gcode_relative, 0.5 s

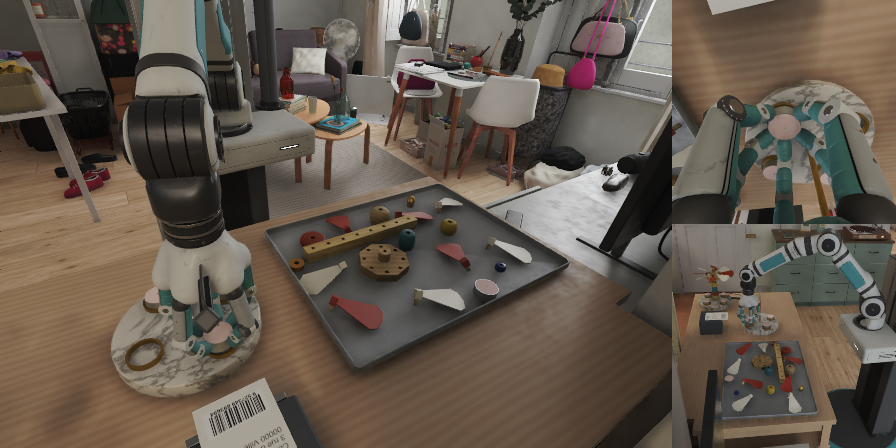R 622 -207 59, 0 0 -100, -92 -39 0, 30, tips 0 -29 146, 28 -8 147, 13 18 146, -10 15 144, -19 -4 149. Base. Camera 959 -258 431, -68 47 -56, 55 83 3

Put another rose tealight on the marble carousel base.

G91 G1 X-3.9 Y2.3 Z-6.7 A0.0 B0.0 C0.0 S15.5
M100 (middle) 0.4 -0.5 -1.1
M100 (ring) -1.4 0.2 0.0
